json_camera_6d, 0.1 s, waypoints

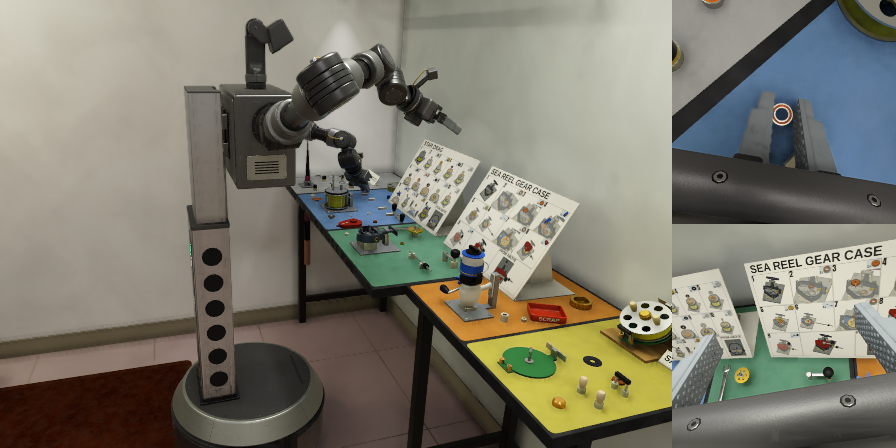R 287 -271 1381, 73 34 60, 47 39 -79, 110. L 132 -157 2288, 38 55 74, 79 22 -57, 17. Base. Camera 642, 2 -94 -34
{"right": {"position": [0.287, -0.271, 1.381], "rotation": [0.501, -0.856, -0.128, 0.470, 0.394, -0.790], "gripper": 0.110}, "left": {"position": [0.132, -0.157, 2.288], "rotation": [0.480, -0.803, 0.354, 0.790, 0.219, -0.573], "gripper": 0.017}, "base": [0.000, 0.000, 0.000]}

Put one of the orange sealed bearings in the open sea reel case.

{"right": {"position": [0.287, -0.271, 1.382], "rotation": [0.500, -0.856, -0.129, 0.470, 0.393, -0.790], "gripper": 0.110}, "left": {"position": [0.133, -0.187, 2.277], "rotation": [0.484, -0.799, 0.357, 0.790, 0.223, -0.572], "gripper": 0.000}, "base": [0.000, 0.000, 0.000]}
